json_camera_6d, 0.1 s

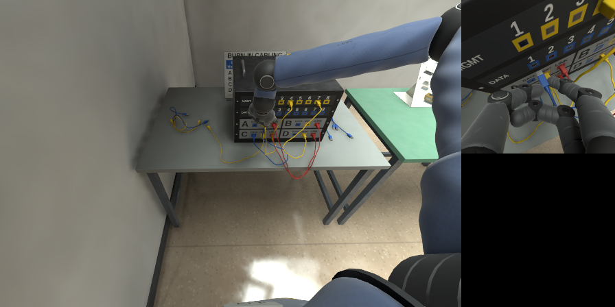R 141 -160 935, 11 6 99, 88 46 -12, 0, tips 0 0 169, 15 26 178, -15 -24 120. Base. Head -14 46. Camera 1572, 0 -69 -73
{"arm": {"position": [0.141, -0.160, 0.935], "rotation": [0.464, -0.886, 0.005, 0.879, 0.460, -0.124], "gripper": 0.000, "thumb": [0.000, 0.000, 0.169], "index": [0.015, 0.026, 0.178], "middle": [-0.015, -0.024, 0.120]}, "base": [0.000, 0.000, 0.000], "head": [-0.239, 0.806]}

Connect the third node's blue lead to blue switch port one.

{"arm": {"position": [0.140, -0.167, 0.943], "rotation": [0.461, -0.888, -0.012, 0.882, 0.459, -0.109], "gripper": 0.000, "thumb": [0.000, 0.016, 0.157], "index": [0.015, 0.002, 0.169], "middle": [-0.015, -0.025, 0.119]}, "base": [0.000, 0.000, 0.000], "head": [-0.238, 0.806]}
